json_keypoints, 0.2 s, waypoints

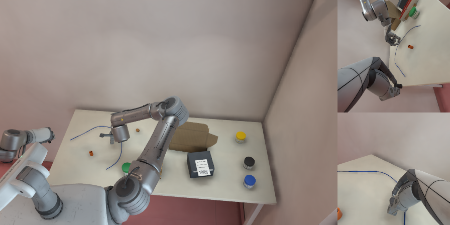R 634 -131 817, 6 31 -95, 99 -11 3, 1, tips 18 38 122, 19 63 124, 7 47 78, -11 43 70. L 607 180 904, 49 11 -86, -30 95 -5, 4, tips 16 -35 135, 17 -64 136, 7 -47 74, -11 -45 66. Base. Camera -338 -274 2061, 67 -12 -74, -16 -99 2
{"right": {"points": [626.4, -167.7, 931.3, 623.3, -129.8, 817.0, 644.0, -132.0, 817.6], "thumb": [17.5, 37.6, 122.2], "index": [19.1, 62.6, 123.9], "middle": [6.9, 46.7, 78.3], "ring": [-10.8, 43.5, 69.7]}, "left": {"points": [547.5, 167.5, 1007.6, 602.8, 191.9, 903.2, 610.2, 168.7, 904.6], "thumb": [16.0, -35.2, 134.6], "index": [17.2, -64.2, 135.9], "middle": [6.9, -47.2, 74.1], "ring": [-11.0, -44.6, 65.5]}, "base": [0.0, 0.0, 0.000]}

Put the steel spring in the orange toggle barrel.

{"right": {"points": [604.0, -130.3, 945.6, 597.2, -93.0, 831.3, 617.2, -93.0, 831.8], "thumb": [16.6, 37.7, 121.9], "index": [19.2, 61.9, 123.7], "middle": [6.9, 46.6, 78.1], "ring": [-10.8, 43.5, 70.3]}, "left": {"points": [547.7, 167.8, 1007.6, 603.6, 190.5, 903.4, 609.7, 171.5, 904.5], "thumb": [18.0, -40.1, 133.4], "index": [17.8, -59.2, 134.9], "middle": [6.9, -47.1, 74.5], "ring": [-11.0, -43.6, 66.1]}, "base": [0.0, 0.4, 0.001]}
